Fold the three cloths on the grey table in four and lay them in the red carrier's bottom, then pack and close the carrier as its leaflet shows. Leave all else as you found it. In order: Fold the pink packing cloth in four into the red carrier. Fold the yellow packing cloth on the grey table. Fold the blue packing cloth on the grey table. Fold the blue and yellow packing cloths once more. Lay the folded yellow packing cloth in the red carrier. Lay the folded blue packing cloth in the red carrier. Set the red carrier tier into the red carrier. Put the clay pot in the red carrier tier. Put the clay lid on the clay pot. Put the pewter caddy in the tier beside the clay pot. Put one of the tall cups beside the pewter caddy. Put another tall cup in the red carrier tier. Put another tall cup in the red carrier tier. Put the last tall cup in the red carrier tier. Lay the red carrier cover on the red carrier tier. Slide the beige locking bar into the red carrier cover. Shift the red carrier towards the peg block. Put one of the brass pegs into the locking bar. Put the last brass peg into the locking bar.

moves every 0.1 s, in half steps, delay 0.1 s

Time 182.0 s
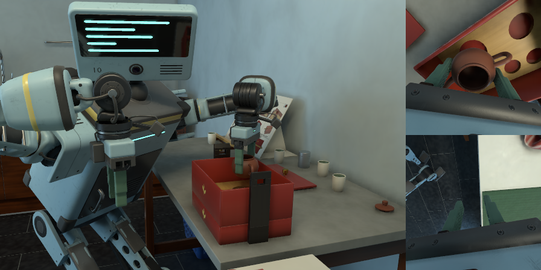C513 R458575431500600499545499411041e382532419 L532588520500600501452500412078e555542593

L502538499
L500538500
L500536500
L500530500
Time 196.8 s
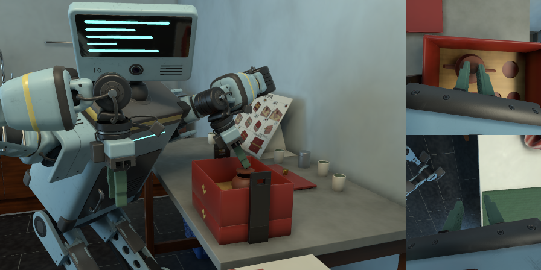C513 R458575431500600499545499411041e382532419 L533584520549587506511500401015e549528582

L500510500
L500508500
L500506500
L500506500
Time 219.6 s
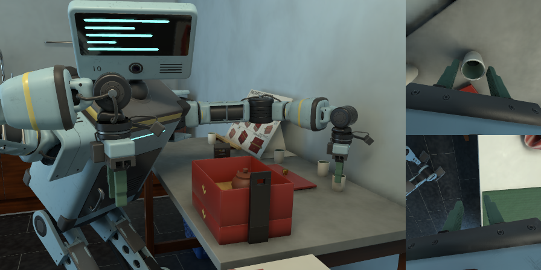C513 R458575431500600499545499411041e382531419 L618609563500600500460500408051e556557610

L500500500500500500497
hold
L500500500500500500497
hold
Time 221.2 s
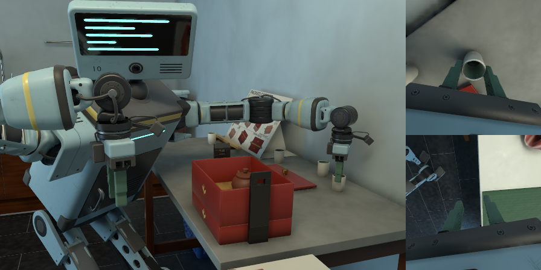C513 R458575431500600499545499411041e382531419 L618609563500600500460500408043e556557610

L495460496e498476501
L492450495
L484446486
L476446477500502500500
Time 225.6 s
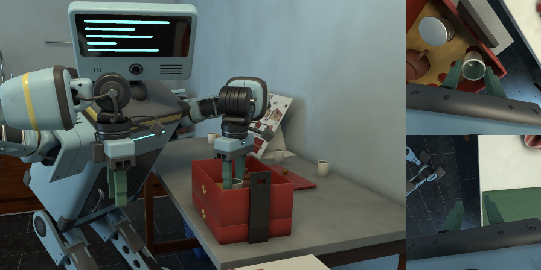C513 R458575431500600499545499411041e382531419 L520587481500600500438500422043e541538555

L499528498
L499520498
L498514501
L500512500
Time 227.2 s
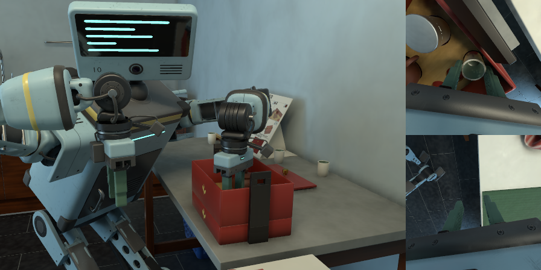C513 R458574431500600499545499411041e382531419 L520595481500600500438500422043e543543555

hold
hold
L500506500500500500508
hold
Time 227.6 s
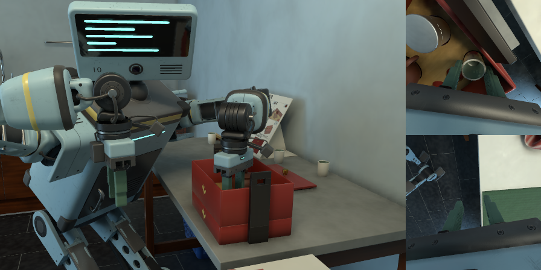C513 R458574431500600499545499411041e382531419 L520595481500600500438500422043e543543555

hold
hold
hold
hold
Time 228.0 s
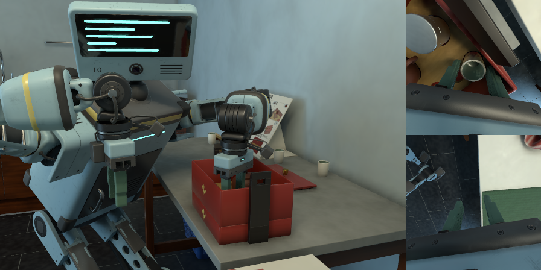C513 R458575431500600499545499411041e382531419 L520596481500600500438500422051e543544555

hold
hold
L500490500
L500478500
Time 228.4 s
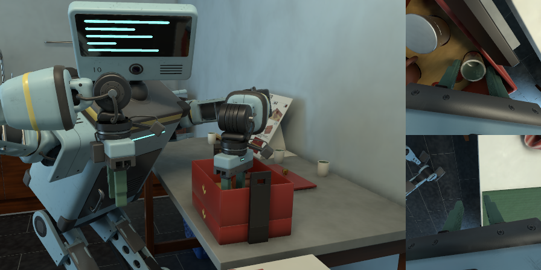C513 R458575431500600499545499411041e382531419 L520596481500600500438500422051e543544555

L500466500e495476503
L500458500
L502448503
L505442508
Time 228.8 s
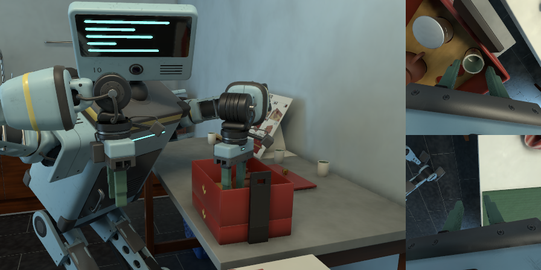C513 R458575431500600499545499411041e382532419 L520588481500600500438500422051e542540556

L513440520500498500500
L523444533500496500503
L542464551500492500500
L557482568500488500500e531492568
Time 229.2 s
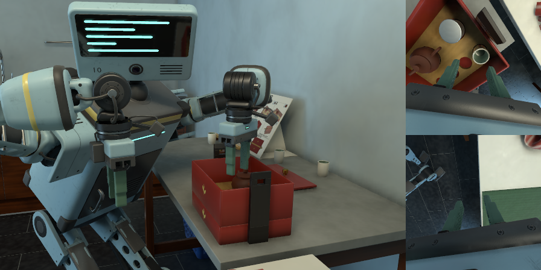C513 R458575431500600499545499411041e382532419 L524576487500600499439500420054e543534560

L567494580501486502500e534496583
L571498583501484502504
L571500583500484500500
L570498581502484499500
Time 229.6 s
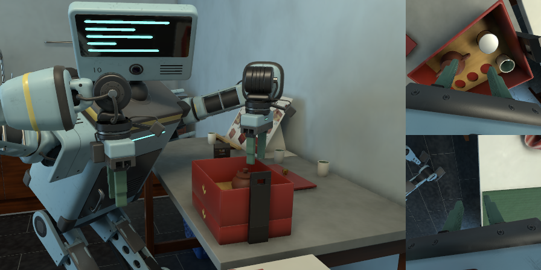C513 R458575431500600499545499411041e382532419 L539574504500600500449499414058e550534577

L569498582502484499500e514504581
L570498584500484500505
L571498583500484500500
L571500583501484502500
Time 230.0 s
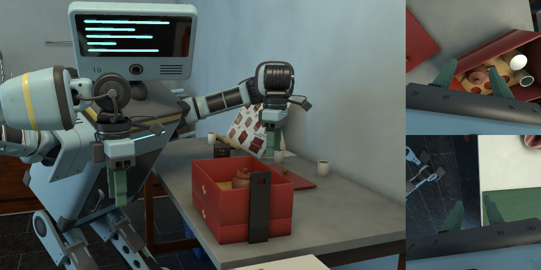C513 R458574431500600499545499411041e382532419 L556574524500600499461499408063e554537600

L570500581502486499500
L569500582502484499503e495510567
L567504580500484500500e491506565
L566510581500484500500
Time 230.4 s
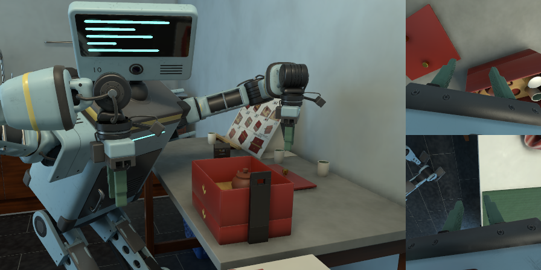C513 R458574431500600499545499411041e382531419 L569574539500600500470500404066e554539611

L563518581502484499500
L559524579502484499500
L558526577500484500500
L557528580500484500500
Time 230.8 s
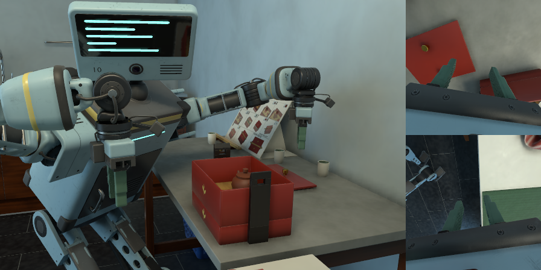C513 R458575431500600499545499411041e382531419 L583578557500600500482500402066e552543623

L557528580500484500500e486514542
L556528578500484500500
L556528578500484500500
L557528580502484499500
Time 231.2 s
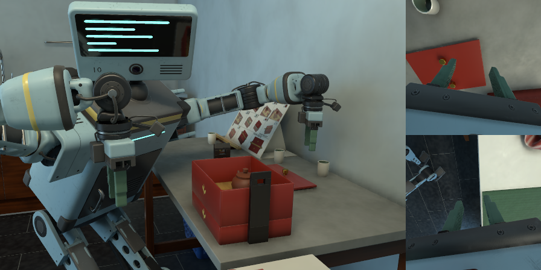C513 R458575431500600499545499411041e382531419 L595584574499600500494500400066e549547632

L559528579502484499500
L558528577500484500500
L556528578499484498500e496504509
L555528576501484497500
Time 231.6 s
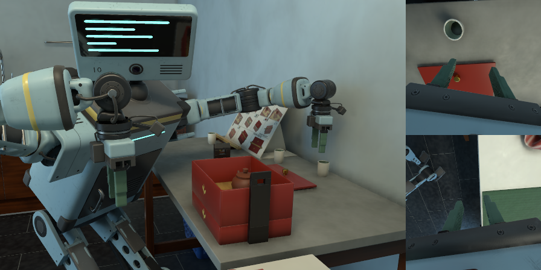C513 R458575431500600499545499411041e382531419 L608591591499600500506500400066e548551636

L544522562502488499500
L532516543500492500500
L518508522
L505502508502498499500
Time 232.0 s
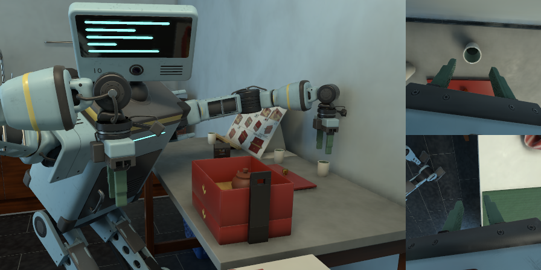C513 R458574431500600499545499411041e382532419 L617595603499600500514500401066e548552636

hold
hold
L502510499
L502520499
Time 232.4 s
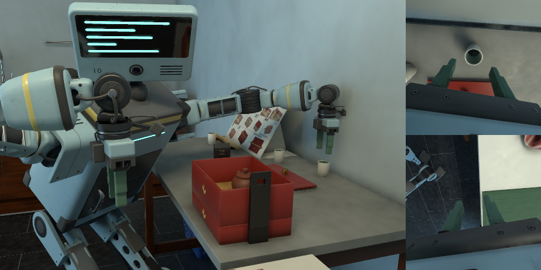C513 R458575431500600499545499411041e382532419 L617595603500600500515500401066e548552636

L500532500
L500542500500500500497
L501546502
L501544502
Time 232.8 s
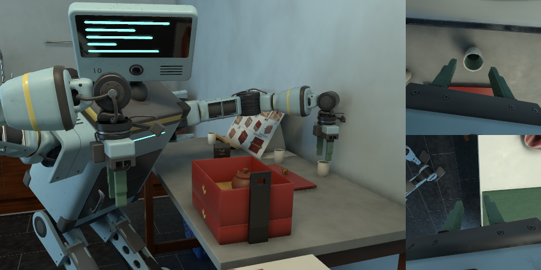C513 R458575431500600499545499411041e382532419 L617603603500600501515501401063e548554637

L500534500
L500524500
L500514500
hold
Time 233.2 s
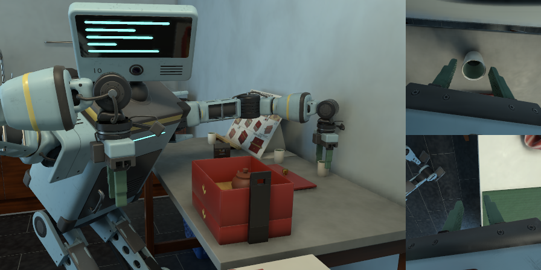C513 R458575431500600499545499411041e382532419 L617610604500600500515501401063e548557637

hold
hold
L500498500500500500497
hold
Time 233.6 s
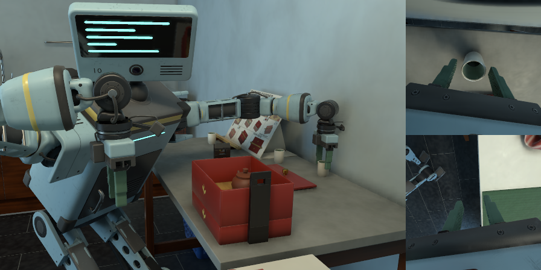C513 R458575431500600499545499411041e382532419 L617610604500600500515500401063e548557637

L500500500500500500497
L500500500500500500497
L500500500500500500497
L500500500500500500497
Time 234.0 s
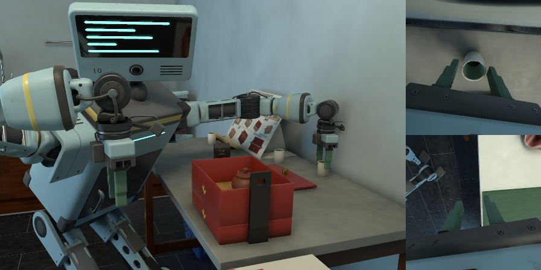C513 R458575431500600499545499411041e382532419 L617610604500600500515500401056e548557637

L500500500500500500497
L500500500500500500497
L500500500500500500497
L500500500500500500497
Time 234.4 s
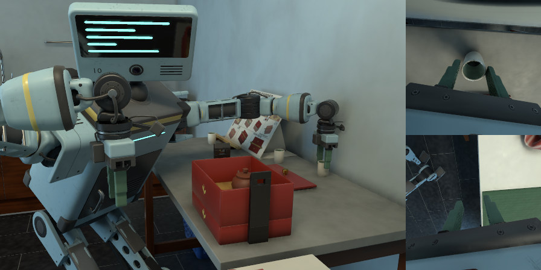C513 R458575431500600499545499411041e382532419 L617610604500600500515500401050e548557637

L500500500500500500497
L500500500500500500497
L500500500500500500497
L500500500500500500497
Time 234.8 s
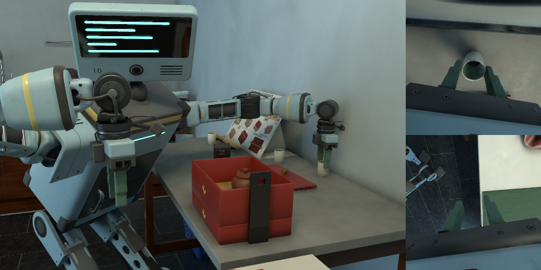C513 R458575431500600499545499411041e382532419 L617610604500600500515500401044e548557637

L500500500500500500497
L500500500500500500497
L500500500500500500497
L500500500500500500497
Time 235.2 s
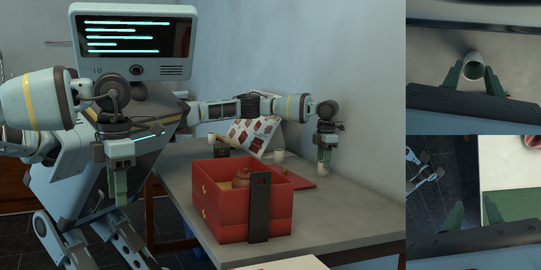C513 R458575431500600499545499411041e382532419 L617610604500600500515500401043e548557637

hold
L500500500500500500497
hold
hold
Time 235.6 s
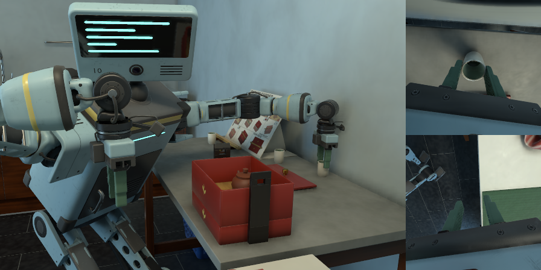C513 R458575431500600499545499411041e382532419 L617610604500600500515500401043e548557637

L499488498
L498476497
L493460493e499480503
L489450490
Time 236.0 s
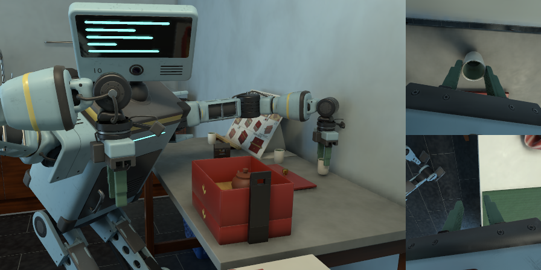C513 R458574431500600499545499411041e382532419 L617606603500600500515500401043e548556637

L483446480500502500500
L472450470500504500500
L459454455500508500500
L449458442500510500500
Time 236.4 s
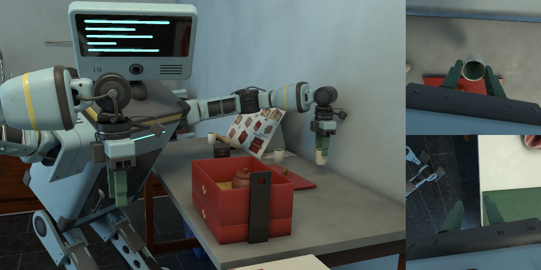C513 R458575431500600499545499411041e382531419 L612595598500600500513500401043e547552638

L441460433498512501500
L439462430498514501500
L436462429500514500500e504480488
L438462428501512502500e505478482
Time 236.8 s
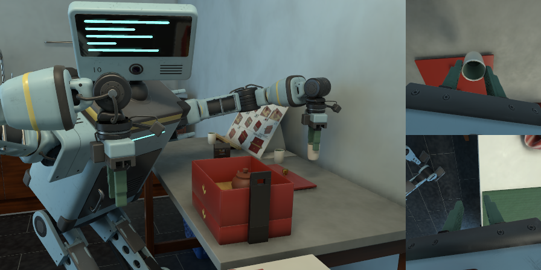C513 R458575431500600499545499411041e382531419 L599587583500600500503500400043e547550638

L438462428501512502500e508478476
L438462428498514501500
L436462429498514501500
L436462429500514500500
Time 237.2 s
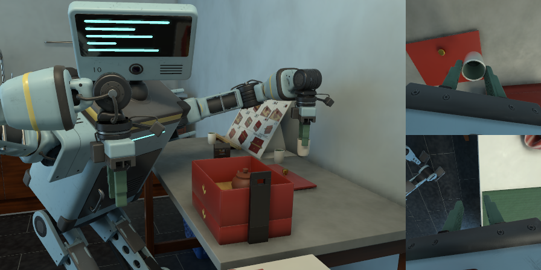C513 R458575431500600499545499411041e382531419 L584577566500600500492500400043e549545632

L438462428500514500500
L438464428500514500500e509468454
L436470429499512503500
L433476429499512503500
